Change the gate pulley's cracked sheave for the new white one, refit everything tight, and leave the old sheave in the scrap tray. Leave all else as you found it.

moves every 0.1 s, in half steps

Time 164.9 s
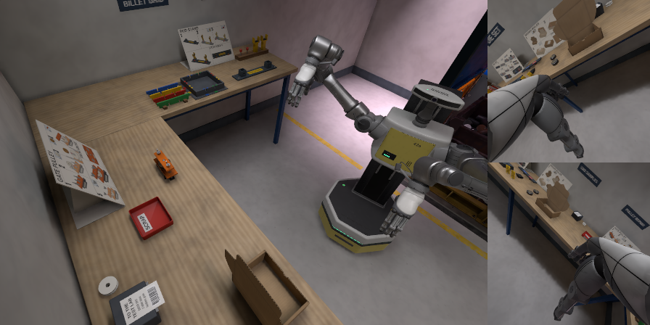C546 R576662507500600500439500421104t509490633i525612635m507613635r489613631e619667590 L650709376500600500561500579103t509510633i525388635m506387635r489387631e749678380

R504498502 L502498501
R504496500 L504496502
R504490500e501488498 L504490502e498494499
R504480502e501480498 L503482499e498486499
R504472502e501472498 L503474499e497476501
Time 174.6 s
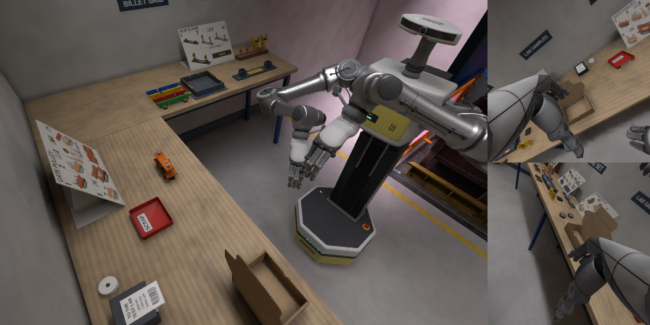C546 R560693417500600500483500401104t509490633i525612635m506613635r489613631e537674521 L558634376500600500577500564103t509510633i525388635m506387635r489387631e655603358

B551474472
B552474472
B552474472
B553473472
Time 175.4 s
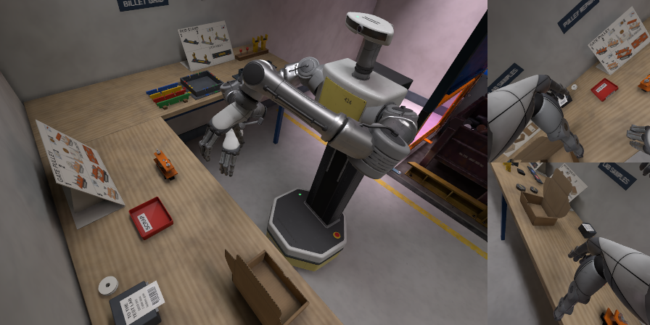C546 R496693430500600500466500406104t509490633i525612635m506613635r489613631e493674537 L488635391500600500587500550103t509510633i525388635m506387635r489387631e581603356

B551475473
B550475474
B548476475
B546477475
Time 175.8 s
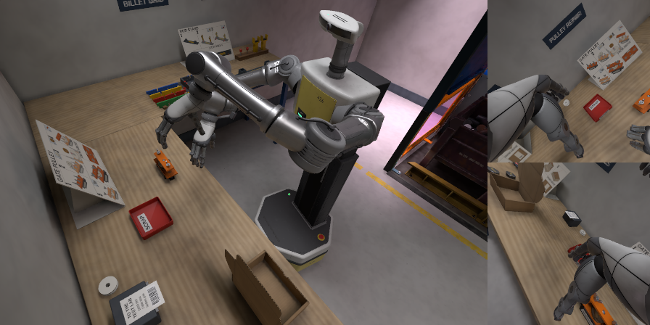C546 R468693440500600500459500409104t509490633i525612635m506613635r489613631e473674546 L456634402500600500590500543103t509510633i525388635m506387635r489387631e546603359

B545478476
B543479478
B540480479
B538481480
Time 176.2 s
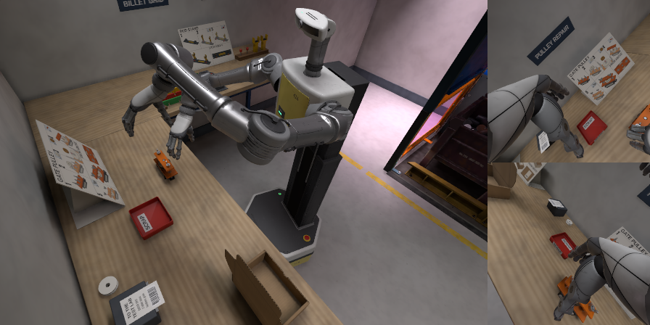C546 R443693451500600500452500412104t509490633i525612635m506613635r489613631e456674556 L429634413500600500593500536103t509510633i525388635m506387635r489387631e516603365

B535482481
B533484482
B530485484
B527487486
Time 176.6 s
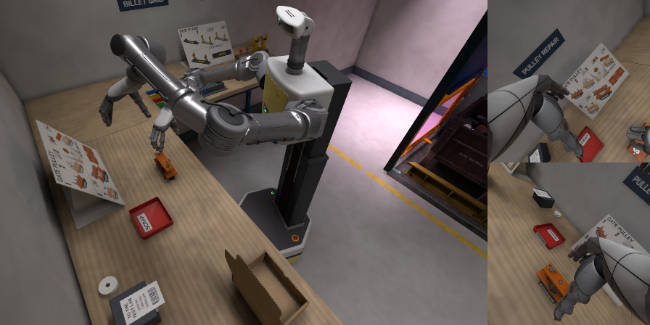C546 R425693460500600500448500415104t509490633i525612635m506613635r489613631e444674565 L409634424500600500595500531103t509510633i525388635m506387635r489387631e493603370

B524489488
B521490489
B517491491
B514493493
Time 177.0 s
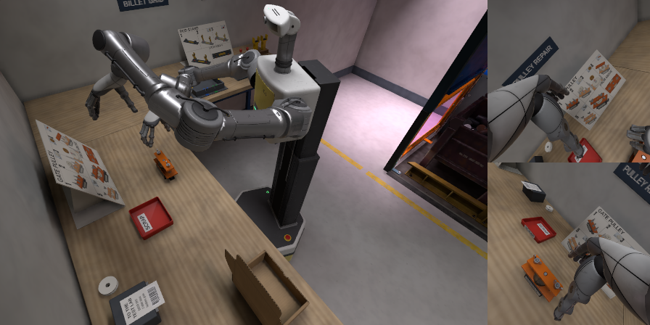C546 R414693466500600500445500417104t509490633i525612635m506613635r489613631e436674571 L396635430500600500596500528103t509510633i525388635m506387635r489387631e479603374

B510495494
B507497496
hold
hold
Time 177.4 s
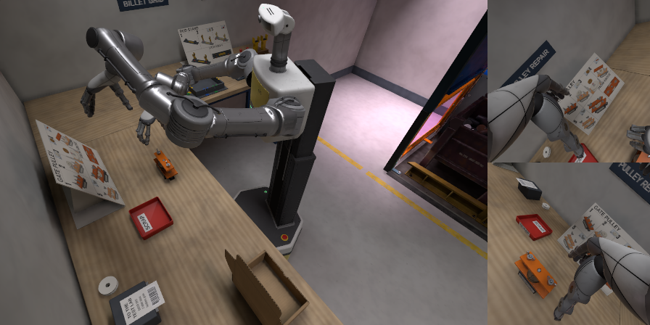C546 R410693469500600499444500417104t509490633i525612635m506613635r489613631e433674573 L392634433500600500596500527103t509510633i525388635m506387635r489387631e474603376

hold
hold
hold
hold
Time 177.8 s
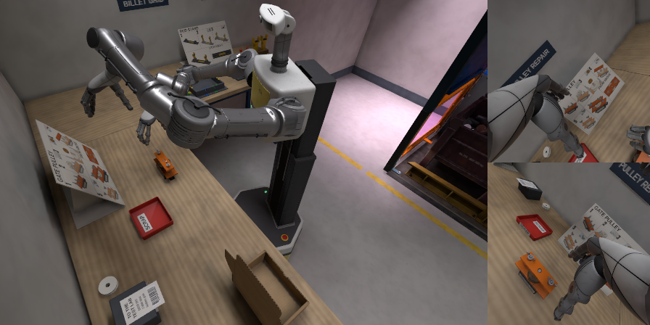C546 R411693469500600500444500417104t509490633i525612635m506613635r489613631e433674573 L392634433500600500596500527103t509510633i525388635m506387635r489387631e474603376

hold
Rr499486501
Rr499458493
Ri501500500r500436464
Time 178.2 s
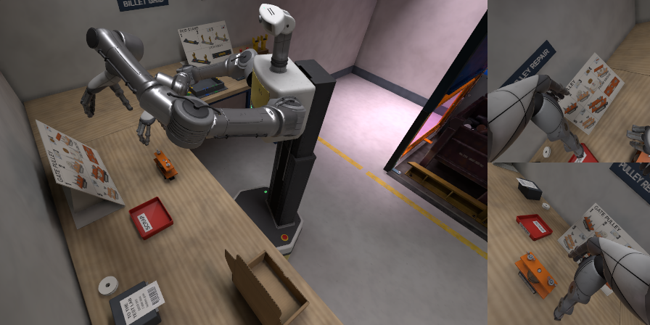C546 R411693469500600500444500417104t509490633i525612635m506613635r488592631e433674573 L392634433500600500596500527103t509510633i525388635m506387635r489387631e474603376

Rr501452446
Rr502478456
hold
Rr501499493
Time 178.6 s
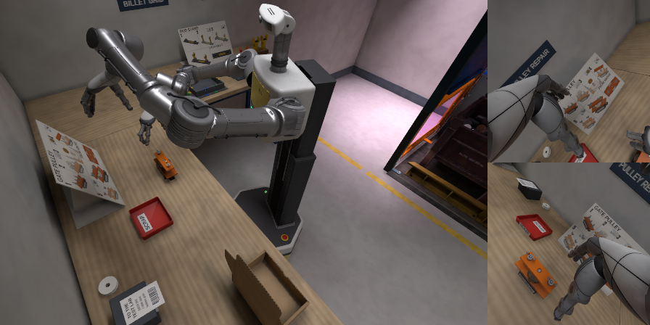C546 R411693469500600500444500417104t509490633i526612635m506613635r489543576e433674573 L392634433500600500596500527103t509510633i525388635m506387635r489387631e474603376

Rr500501495
Li499500500m500503500
Li497500500m499521497r499514501
Li494500500m499551481r499542493
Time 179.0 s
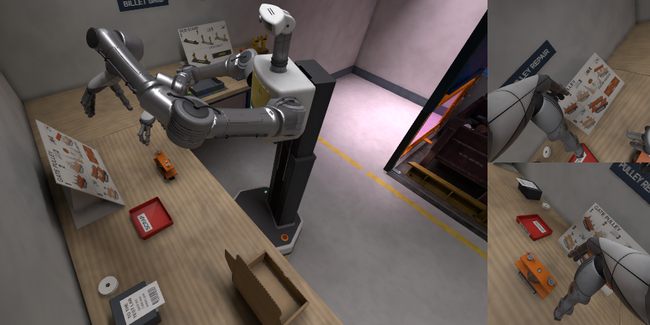C546 R411693469500600500444500417104t509490633i526612635m506613635r489544571e433674573 L392634433500600500596500527102t509510633i524387635m506396635r488391632e474603376

Li493500500m500557455r500564464
Lm501537453r501548446
Lm501512469r502522456
Lm501501490
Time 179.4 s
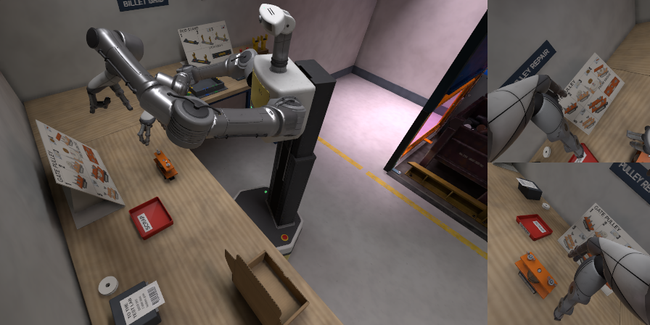C546 R411693469500600500444500417104t509490633i526612635m506613635r489544571e433674573 L392634433500600500596500527073t509510633i517389635m506453584r489456580e474603376

Lm500500496r501501493
Rt500503501i500499501m500499500 Lt500497500i499501500r500499495
R500516496t501506501i500495501m500496500 L517508493500498500500t501494501i500504501
R499540488500498500500t501509500i500492500m500492500 L535522484500494500500t501492500i500507500
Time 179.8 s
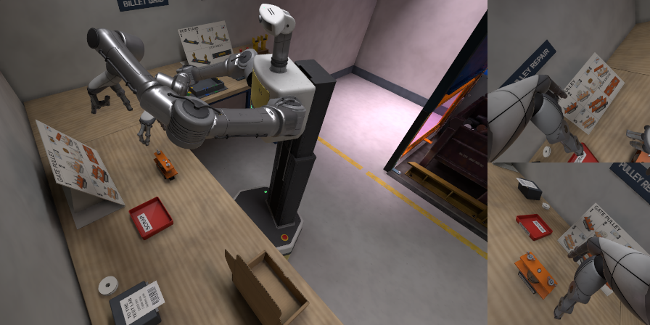C546 R410695468500600500444500417101t509493634i526609636m506611635r489544571e434675572 L393635432500600500596500527067t509507634i516394636m506453580r489456572e474603375

R499552484t502510500i500492499m500490500 L555536470500488500500t502491500i500507499
R499550484t502509500i500494499m500490500 L571548462500484500500t502490500i500507499
R501536489t502509500i500494499m500490500 L581556458500482500500t502490498i500507499
Rt502510500i500492500m500490500 L584558457501482498500t502490494i500508496
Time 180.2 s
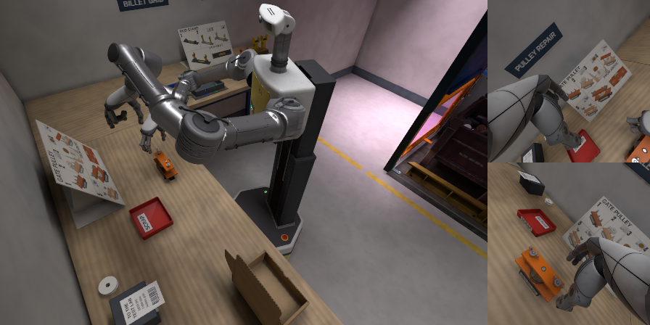C546 R410705465500600500445500417076t511506634i526599635m506598635r489544571e436681570 L407646425499600500593501538049t511494633i516403635m506453580r489456571e482606364

Rt501504500i500491500m500495500 L584558457501482498500t503490492i500510493
Rt501504500i500495500m500495500 L581556460499482497500t503491491i500509490
Rt500501500i500499500m500499500 L566548466499486497500t502490494i500509492
Rt501513499i500495500m500493499r500500498 L548534475499490497500t501494498i500502499
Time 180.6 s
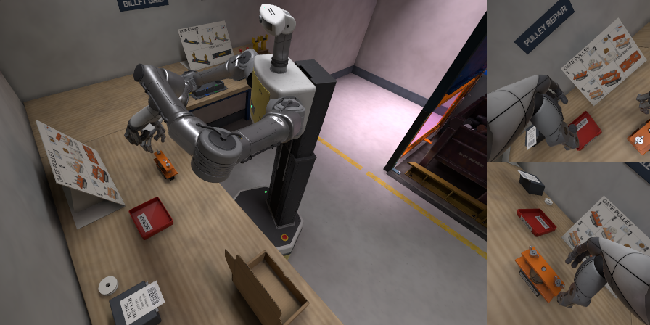C546 R410705465500600500445500417063t512512634i525591635m506591635r489544571e436681571 L424658416499600500587501549029t515480623i517417624m506453580r489456571e492610354

Rt500501500i500498500m500498500r500499500 L530520486t500494501i501508500m500500498r500500498
Rr500500501 L511506496501498498500t499506502i500501499m501500500r500501500
Rr500500501 Lt500503499i500501498m500500501r500500501
Lt500501498i500500499r500500501
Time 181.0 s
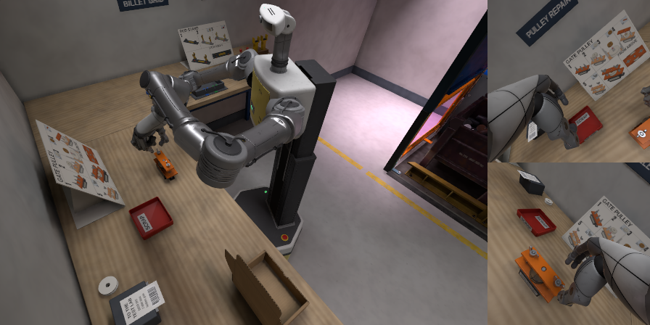C546 R410705465500600500444500417059t513514634i526589635m506589635r489543572e436681571 L427661414500600501586500551028t514481624i517420624m507453580r489457571e494611352

L504498502t501497499
Lt501496500
R496500494 Lt500493499i501507498m500500499r500500499
R482502473502498501500 Lt500499500i500501500m501500500r500500499
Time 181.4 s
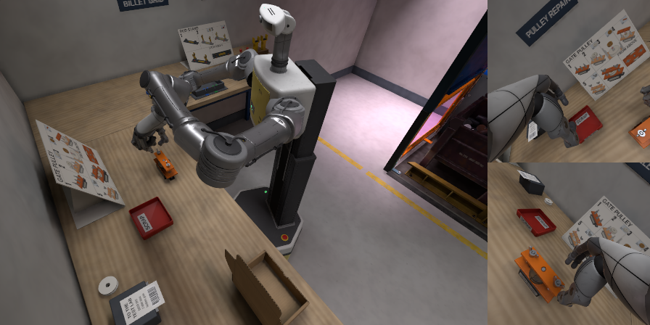C546 R409706465500600500444500417060t512513634i526589635m506589635r489543571e436681570 L427661414500600500586500551021t515476622i517424623m506453580r489457571e494611352

R469510455 Lt500501500m500501500r500500501
R462522445 Lt500501500m500500501r500500501
R466534452
R482540473
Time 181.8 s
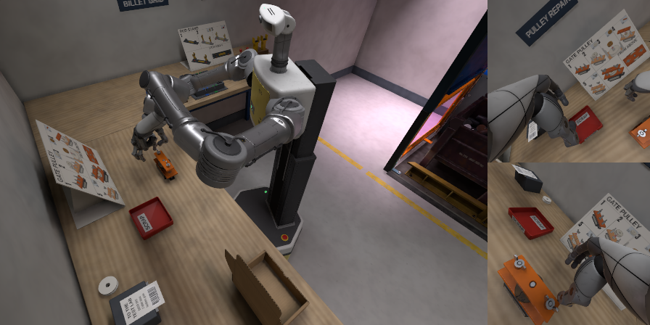C546 R401711454500600501445501416060t512513634i526589635m506589635r489543571e433682559 L427661413500600500586500551022t515476622i517423623m507453581r489457572e494611352

R498538495
R504522504 Lm500500499
R503506504
hold
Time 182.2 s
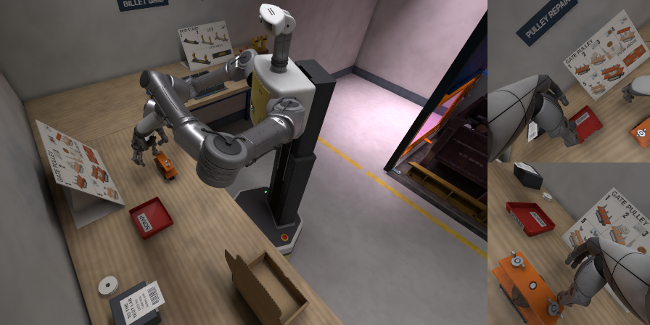C546 R401716453500600501445500416060t512513634i526589635m506589635r489543571e435685558 L427660414500600500586500551022t515476622i517423624m507453580r489457572e494611352

hold
R519498494
R538498490
R539498497
